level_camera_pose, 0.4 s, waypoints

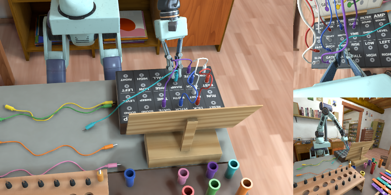R 138 826 827, 16 84 -51, -96 0 -29, 11. Base. Camera 933, 4 76 65, 100 -5 0
R535706457516584449404500471011 B500500500

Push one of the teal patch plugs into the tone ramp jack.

R535708457515585450404500471000 B501500500
